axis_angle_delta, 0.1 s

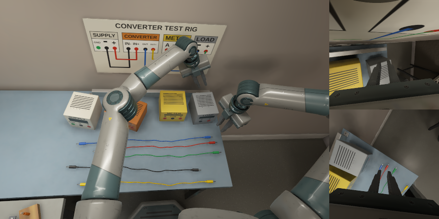R 490 -242 150, 0 0 -100, -92 -40 0, 23. L 717 -184 167, 0 -48 -88, 9 -88 48, 23. Base. Camera 122 123 931, 50 -13 -85, -7 -99 10

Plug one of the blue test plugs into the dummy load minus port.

right position: 0.5 0.2 -3.2; rotation: 0.00 0.00 -1.00 12.0
left position: 0.0 0.0 0.0; rotation: -0.06 -0.72 0.70 0.1
base: 0.0 0.0 0.0
